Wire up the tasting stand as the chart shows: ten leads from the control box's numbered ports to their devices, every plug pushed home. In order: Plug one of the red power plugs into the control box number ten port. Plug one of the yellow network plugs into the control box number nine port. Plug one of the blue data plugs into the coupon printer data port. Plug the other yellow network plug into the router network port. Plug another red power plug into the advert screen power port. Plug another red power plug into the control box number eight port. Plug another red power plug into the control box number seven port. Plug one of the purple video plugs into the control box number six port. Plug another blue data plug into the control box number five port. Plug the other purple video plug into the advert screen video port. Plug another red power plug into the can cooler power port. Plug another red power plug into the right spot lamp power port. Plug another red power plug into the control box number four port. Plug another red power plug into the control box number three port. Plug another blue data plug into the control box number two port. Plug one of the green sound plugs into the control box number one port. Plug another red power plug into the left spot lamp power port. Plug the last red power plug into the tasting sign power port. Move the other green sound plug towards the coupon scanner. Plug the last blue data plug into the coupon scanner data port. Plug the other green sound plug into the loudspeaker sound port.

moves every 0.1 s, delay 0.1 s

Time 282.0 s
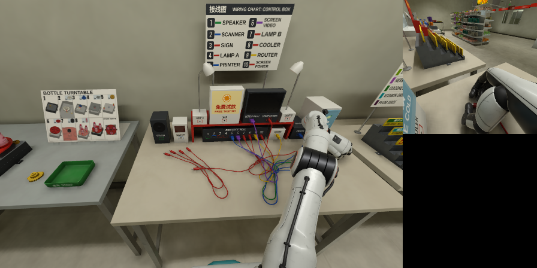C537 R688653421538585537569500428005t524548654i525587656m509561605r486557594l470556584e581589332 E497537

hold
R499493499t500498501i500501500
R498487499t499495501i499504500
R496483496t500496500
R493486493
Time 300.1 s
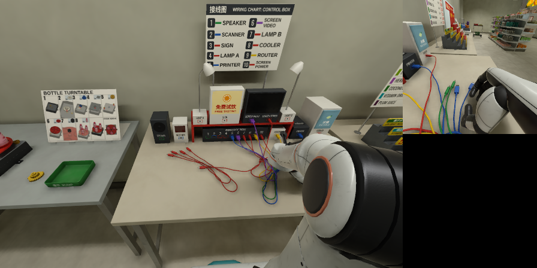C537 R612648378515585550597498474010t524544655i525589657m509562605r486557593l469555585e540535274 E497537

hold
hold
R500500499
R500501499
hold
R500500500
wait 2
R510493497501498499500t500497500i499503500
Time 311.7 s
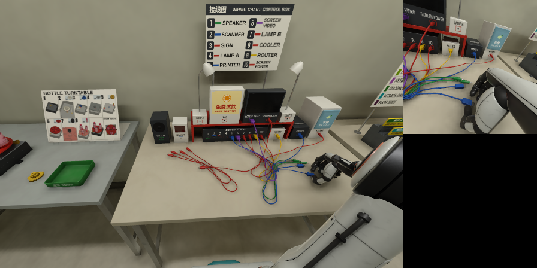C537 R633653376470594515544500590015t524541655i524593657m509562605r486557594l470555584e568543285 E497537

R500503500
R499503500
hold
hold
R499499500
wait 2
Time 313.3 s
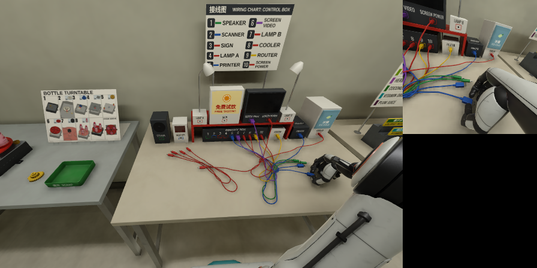C537 R633655376470594515544500590007t525546654i525587657m509562605r486557594l470555584e569544285 E497537

Rt500503500i501495500
Rt500499500i500499500
Rt500502499i500498498m500500499r500500499
Rt501505498i501495497m500500496r500500496l501501497
Rt501508497i502492496m500499495l501501496
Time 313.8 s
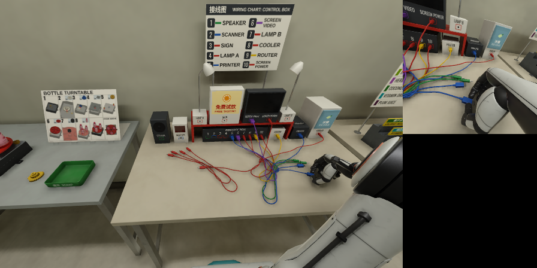C537 R633655376470594515544500590004t525547654i525583657m509562605r486557593l470555584e569544285 E497537

Rt501506498i501494498m500500495r500500496
Rt500504499i500496499m500500495r500500496l501501496
Rt500503499i500497499m500500496r500500496
Rm500500496r500501496l500501497
Rm500500496r500501496l500501497
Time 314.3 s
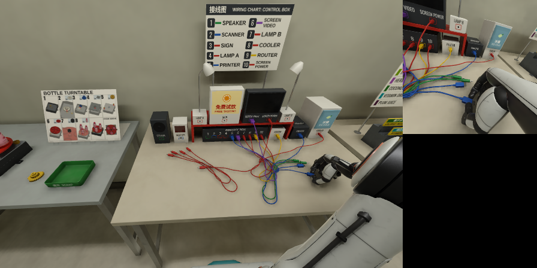C537 R633655376470594515544500590003t525548654i526582657m509562597r486557587l470557578e569544286 E497537

Rm500500496r500501496l500501497
Rm500501497r499501497l500501497
hold
Rm500502498r499502498
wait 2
R497497501
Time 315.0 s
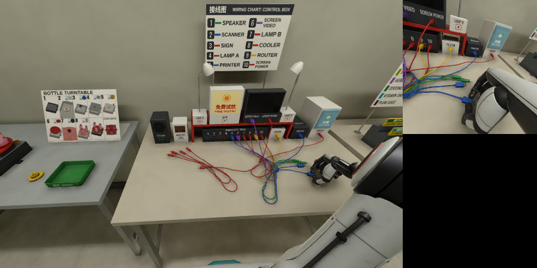C537 R633655376470594515544500590004t525548654i526582656m509564590r486560581l469559574e569544285 E497537

R494495503499499500500
R489495505499497500500
R486497506500494500500
R484499507500493500500
R484499507500493500500
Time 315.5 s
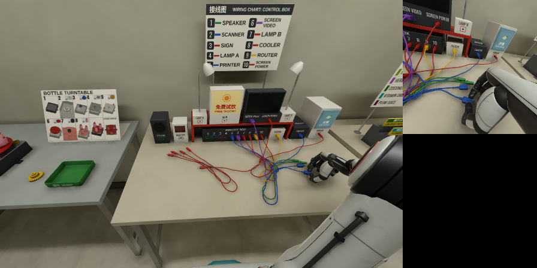C537 R629653378470594513540500592004t525548654i526582656m509564590r486560581l469559574e567543286 E497537

R484499506500493500500
R486499504501494500500
R487500504501493501500
R487500504500493501500
R487500504500493501500
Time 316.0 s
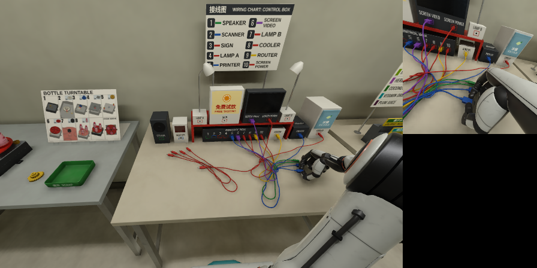C537 R622653380469595509529500596004t525548654i526582656m509564590r486560581l469559574e567543287 E497537

R488500504500494500500t501505498i501496498r500501499l500500499
R493500502500496500500i501495498m500500499
R497499500i501496498
Rt500503499i500497499
hold
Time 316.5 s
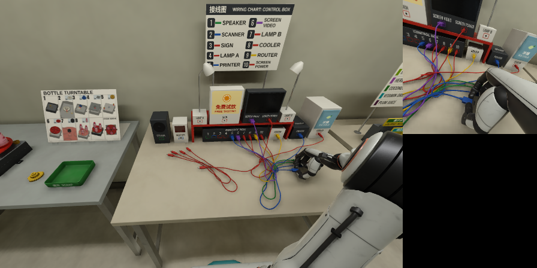C537 R617654382468594506519501598004t525548654i526582656m509564589r486560580l469559573e567544289 E497537

Rm500500501
hold
hold
hold
hold
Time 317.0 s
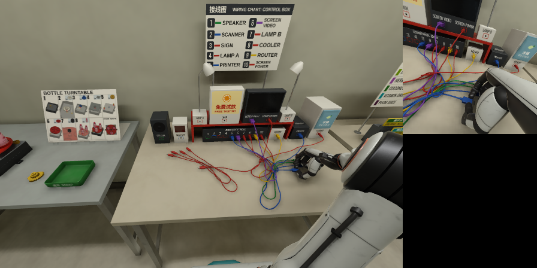C537 R617654382467594506519501598004t525548654i526582657m509564590r486560580l469559573e567544289 E497537

hold
hold
hold
R495499501500497502500
R491500502501495504500
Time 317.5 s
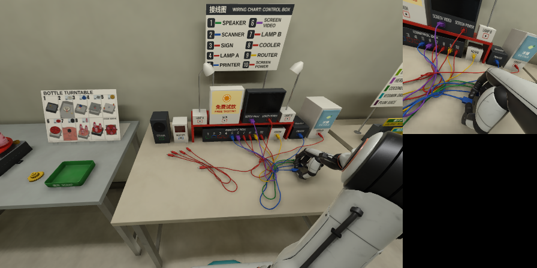C537 R617654382467594506519501598004t525548654i526582657m509564590r486560580l469559573e567544289 E497537

R489500502501494505500
R489500501501494505500t501504499i501496498
R489499501501494505500
R489500501500494505500
R489500502500494505500
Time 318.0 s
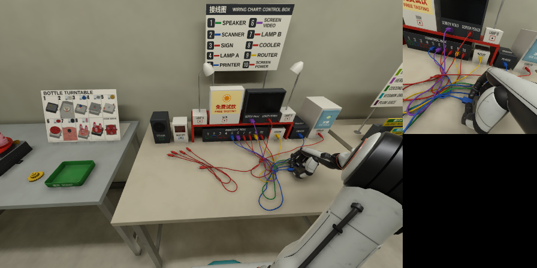C537 R611654383459591503508501600004t525548654i526582657m509564590r486560580l469559573e570546291 E497537

R489500502500494505500
R489500500500494505500
R490499500501494505500
R490500501500494505500
R490500501500495505500
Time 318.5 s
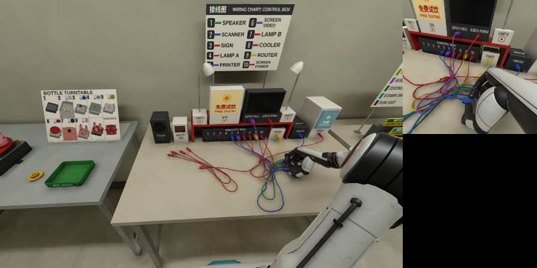C537 R605654383452588498497501600004t525548655i526582657m509564590r486560580l469559573e573549295 E497537

R493499500500497503500
hold
hold
hold
hold
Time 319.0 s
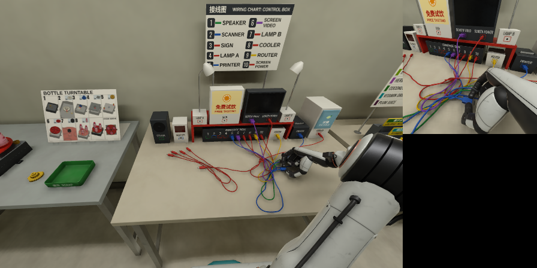C537 R602654383448585495491501600004t525548655i526582657m509564590r486560580l469559573e575550297 E497537

hold
hold
hold
hold
hold
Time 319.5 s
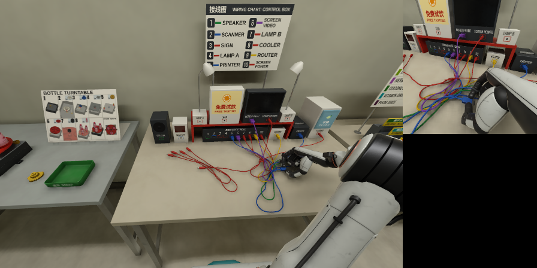C537 R602654383448585495492501600004t525548655i526582657m509564590r486560580l469559573e575550297 E497537

hold
hold
hold
hold
hold
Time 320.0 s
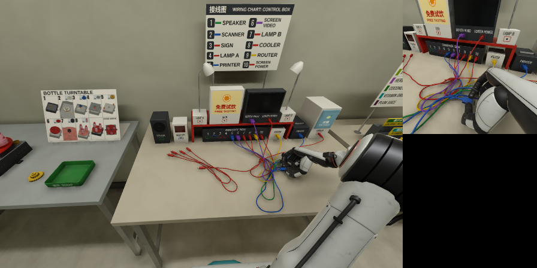C537 R602654383448585495492501600004t525548655i526582657m509564590r486560580l469559573e575550297 E497537

hold
hold
hold
hold
hold
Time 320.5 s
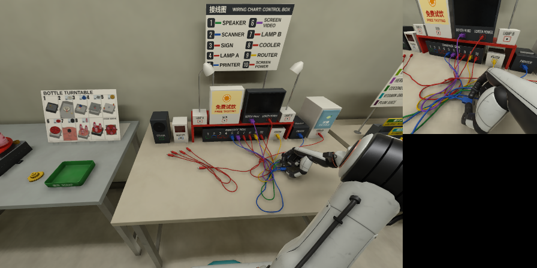C537 R602654383448585495492501600004t525548655i526582657m509564590r486560580l469559573e575550297 E497537

hold
hold
hold
hold
hold
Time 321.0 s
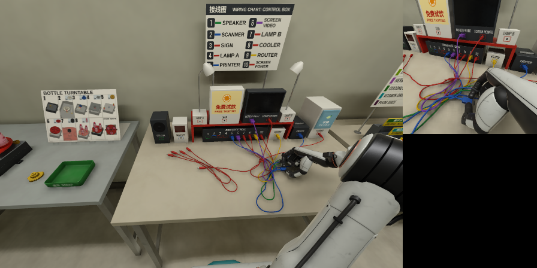C537 R602654383448585495492501600004t525548655i526582657m509564590r486560580l469559573e575550297 E497537

hold
hold
hold
hold
hold
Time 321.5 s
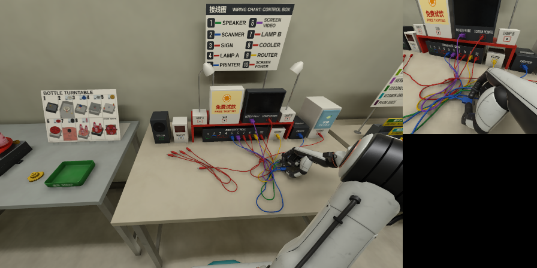C537 R602654383448585495492501600004t525548655i526582657m509564590r486560580l469559573e575550297 E497537

hold
hold
hold
hold
hold
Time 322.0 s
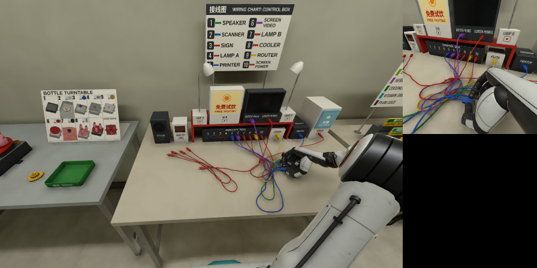C537 R602654383448585495492501600004t525548655i526582657m509564590r486560580l469559573e575550297 E497537

hold
hold
hold
hold
hold
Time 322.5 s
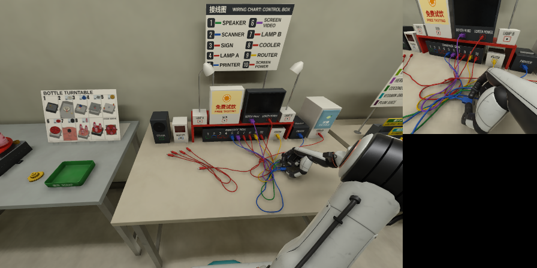C537 R602654383448585495492501600004t525548655i526582657m509564590r486560580l469559573e575550297 E497537

hold
hold
hold
hold
hold
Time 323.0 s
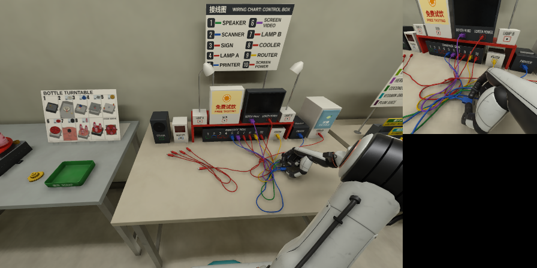C537 R602654383448585495492501600004t525548655i526582657m509564590r486560580l469559573e575550297 E497537

hold
hold
hold
hold
hold
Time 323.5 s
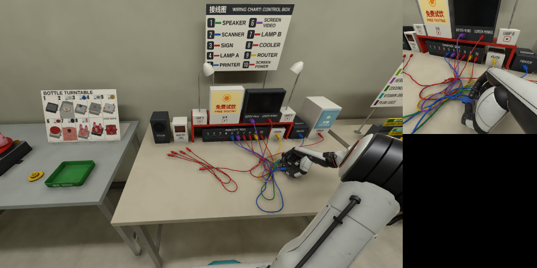C537 R602654383448585495492501600004t525548655i526582657m509564590r486560580l469559573e575550297 E497537

hold
hold
hold
hold
hold
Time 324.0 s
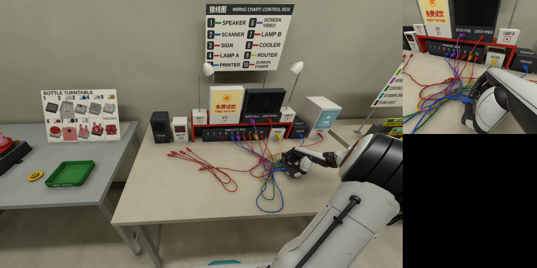C537 R602654383448585495492501600004t525548655i526582657m509564590r486560580l469559573e575550297 E497537

hold
hold
hold
hold
hold
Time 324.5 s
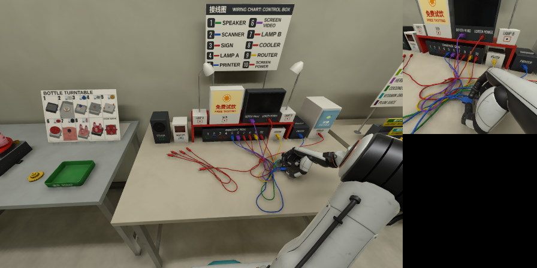C537 R602654383448585495492501600004t525548655i526582657m509564590r486560580l469559573e575550297 E497537

hold
hold
hold
hold
hold
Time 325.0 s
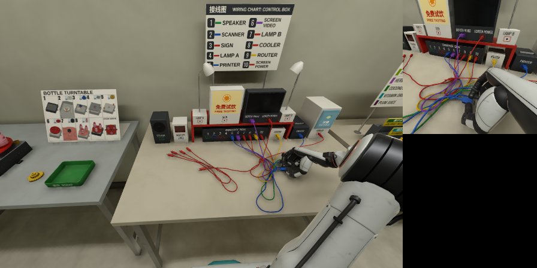C537 R602654383448585495492501600004t525548655i526582657m509564590r486560580l469559573e575550297 E497537

hold
hold
hold
hold
hold
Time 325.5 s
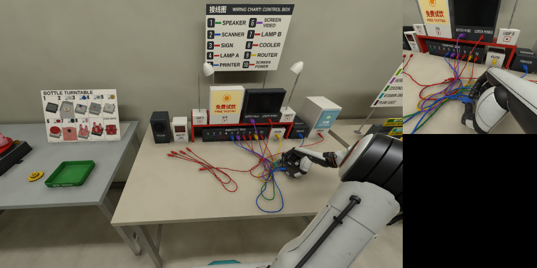C537 R602654383448585495492501600004t525548655i526582657m509564590r486560580l469559573e575550297 E497537

hold
hold
hold
hold
hold
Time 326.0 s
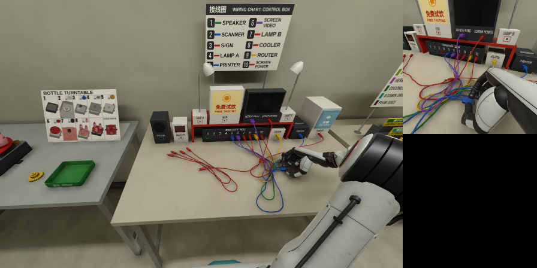C537 R602654383448585495492501600004t525548655i526582657m509564590r486560580l469559573e575550297 E497537

hold
hold
hold
hold
hold
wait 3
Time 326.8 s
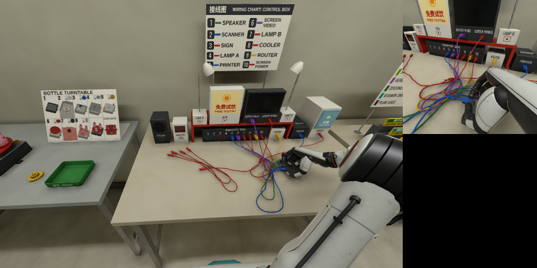C537 R602654383448585495492501600004t525548655i526582657m509564590r486560580l469559573e575550297 E497537

hold
hold
hold
hold
hold
hold
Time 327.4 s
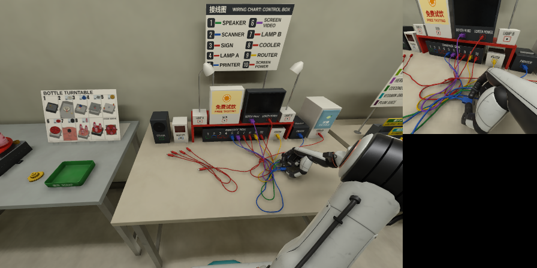C537 R602654383448585495492501600004t525548655i526582657m509564590r486560580l469559573e575550297 E497537

hold
hold
hold
hold
hold
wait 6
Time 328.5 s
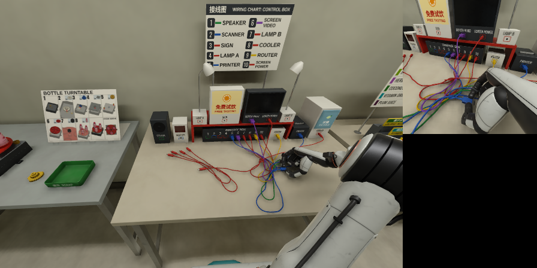C537 R602654383448585495492501600004t525548655i526582656m509564590r486560580l469559573e575550297 E497537

hold
hold
hold
hold
hold
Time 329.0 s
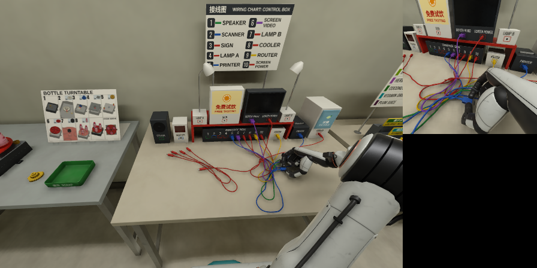C537 R602654383448585495492501600004t525548655i526582656m509564590r486560580l469559573e575550297 E497537

hold
hold
hold
hold
hold
hold
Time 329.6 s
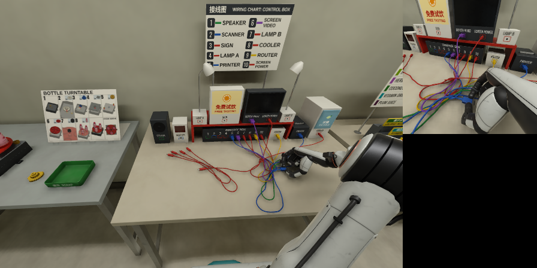C537 R602654383448585495492501600004t525548655i526582656m509564590r486560580l469559573e575550297 E497537

hold
hold
R499500500501499495500
R498500500501499489500
R497499499501500487500t500505498i501495498
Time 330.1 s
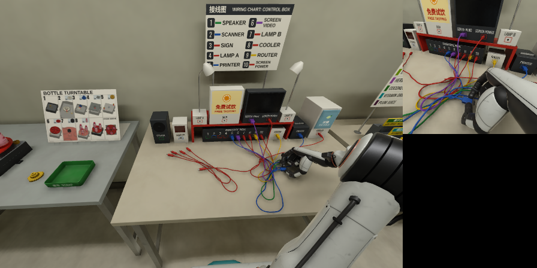C537 R602654384452588495491501600004t525548655i526582656m509564590r486560580l469559573e574550296 E497537

R497499499501500488500t500506498i501494498m500500499
R498500499501500492500t500507497i501493497
Rt500506498i500494498r500501499
Rt500505498i500495498
hold
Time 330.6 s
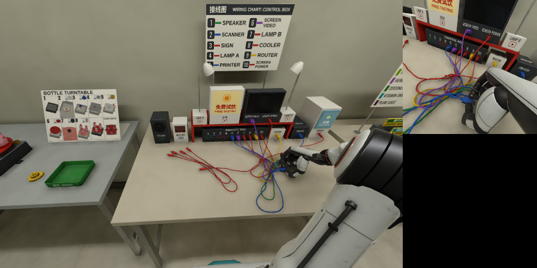C537 R602654384465594497491500600003t524548654i526581657m509564589r486561580l469559573e567545293 E497537

Ri501495498
Rt500502499i500499499m500499504r500499502l501499502
Rt500497500i499505500m499499508r500498505l501499505
Rt500494501i499509500m499498514r500497511l502496508
Rt500494501i499510500r500498507l501498509
Rt500496500i499509500m500500507
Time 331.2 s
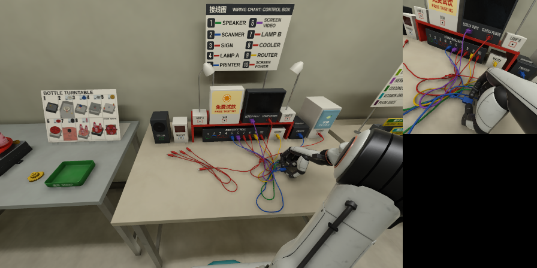C537 R602654384465594496491500600007t524545655i525585656m509562598r486559585l469557578e567545293 E497537

Rm500501503r500500503l500500503
Ri499504501l500500502
Rm500500501r500500503
Rr500500502
R500499500i499501501r500499502
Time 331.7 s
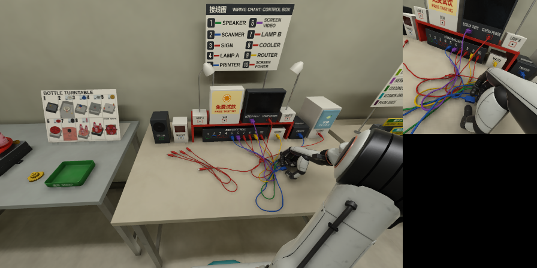C537 R602654384465594497491500600015t524541655i524593656m509562605r486558592l469556585e567545293 E497537

R500496499
R501493498499500500500i499500501
R501490497i500499500
R503490498i500498500
R513491501i500498499
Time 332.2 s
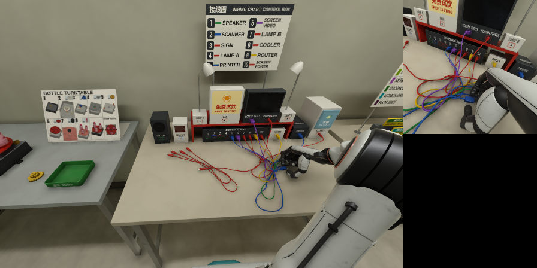C537 R603652383465594496491501600016t524541655i524594657m509562606r486557594l469556585e567545292 E497537

R523492505500501501500
R527493506
R528493506500501501500i500499500
R526497506500502501500
R524501505
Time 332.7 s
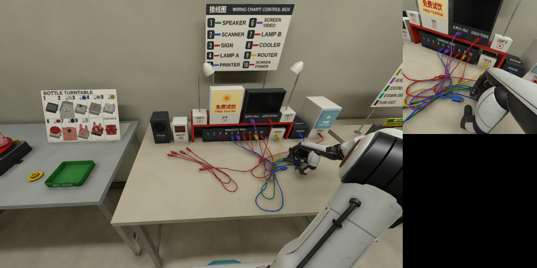C537 R614648385464593496492501600015t524541655i524593656m509562605r486557594l469556585e573549295 E497537

R522503505
R520502506500501499500
R512501503
hold
hold
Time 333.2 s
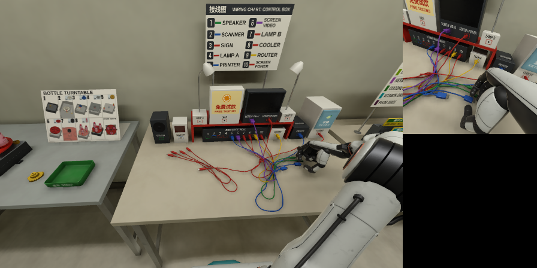C537 R625649388463593496494502600015t524541655i524592657m509562605r486557594l469556585e580555299 E497537

hold
R499500500
R499500502501501499500
R498501503
R497501503500501499500
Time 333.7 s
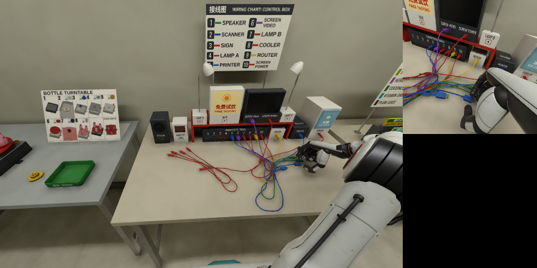C537 R625649389464593497495501600015t524541655i524592657m509562605r486557594l469556585e580554298 E497537

R498502503500501499500
R498501503501501498500
R497501503
R497501503500502499500
R498501503500502499500
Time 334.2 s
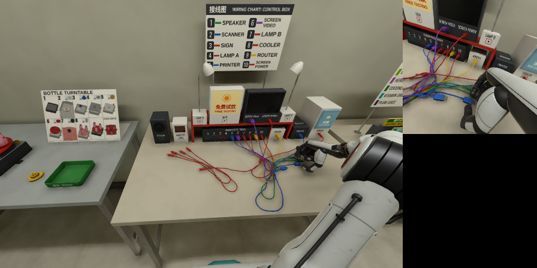C537 R625651391466594498496501600015t524541655i524592657m509562605r486557594l469556585e579554299 E497537

R498501502
R498501501501501499500
R499502500
R499503500500500499500
R499504499
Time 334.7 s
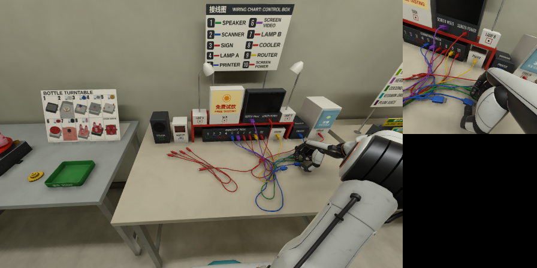C537 R624652392467594500499500600015t524541655i524592657m509562605r486557594l469556585e578553299 E497537

R499499499500500500500
hold
hold
hold
hold
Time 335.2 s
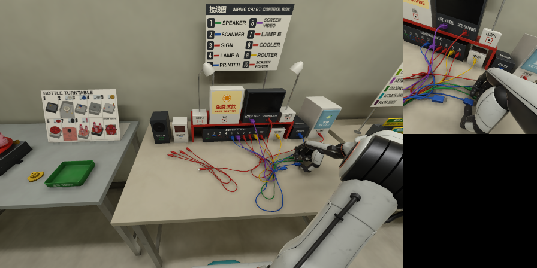C537 R624652392467594499499500600014t524541655i524592656m509562605r486557594l469556585e578554299 E497537

Ri500499500
hold
hold
R499500497
R499500495500501500500
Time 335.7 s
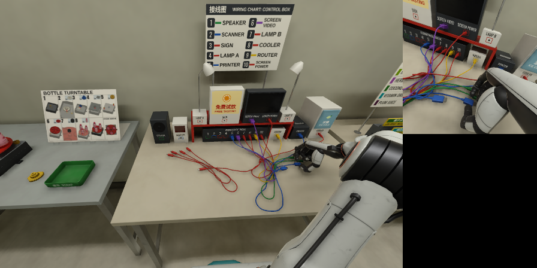C537 R624652392467594499499500600014t524541655i524592656m509562605r486557594l469556585e578554299 E497537

R500500495
R500500495499501500500
R499501495499502500500
R499501495500502500500
R499499500500500500500
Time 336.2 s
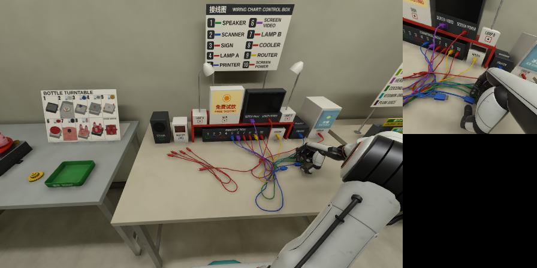C537 R624653390467594500502501600014t524541655i525591656m509562605r486557594l469556585e578552298 E497537

hold
hold
Ri499501501
hold
hold
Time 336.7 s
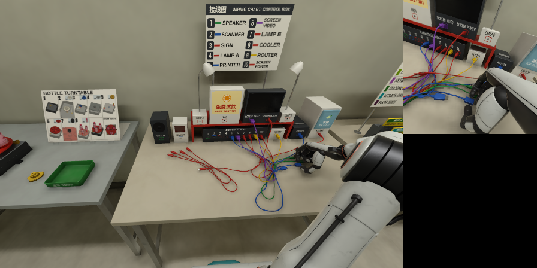C537 R624653390467594500501501600014t524541655i524591657m509562605r486557594l469556585e577552298 E497537

hold
hold
hold
R498500498500501500500
R496500497
R495500497
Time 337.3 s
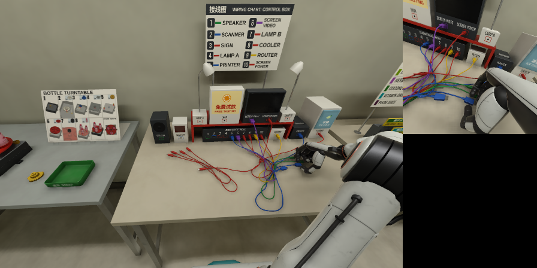C537 R624652390467594500501500600014t524541655i524592657m509562605r486557594l469556585e577552297 E497537

R495500497i500500499
R497500497
R498500497
R499501497
R499502497
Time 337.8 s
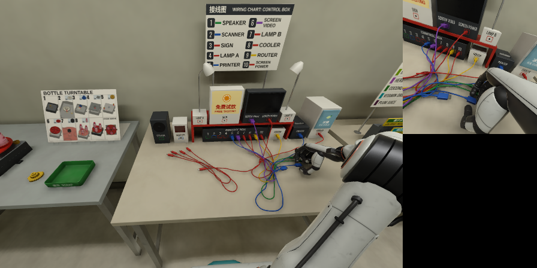C537 R622653389467594500502501600014t524541655i524592656m509562606r486557594l469556585e576551296 E497537

R499502498i500499500
R499503498
R499503499
R500503499
Ri500500501
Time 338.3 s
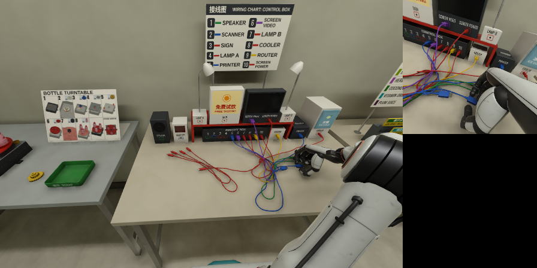C537 R622655388467594500502500600014t524541655i525591656m509562606r486557594l469556585e576551296 E497537

R499499500
R499499500
hold
hold
Ri499501500
